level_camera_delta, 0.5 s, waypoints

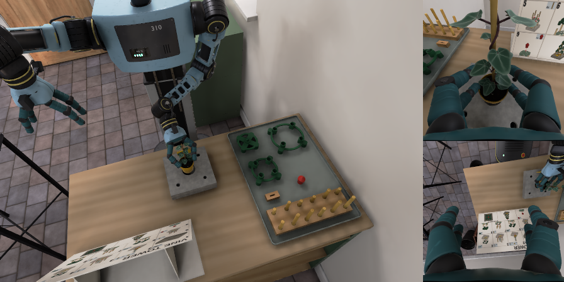R -442 506 453, 0 100 0, 99 0 16, 112, tips 19 -66 131, 19 66 131, -19 66 131, -19 -66 131. L -146 836 518, 39 50 -77, -90 0 -45, 44, tips 18 30 131, 19 -31 131, -19 -32 131, -19 32 131. Base. Camera 951, -5 81 59, 100 6 0

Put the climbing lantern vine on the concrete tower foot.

R500500500t500500500i500500500m500500500r500500500 L501509502500500500501t500500500i500500500m500529491r500472492 B500500500
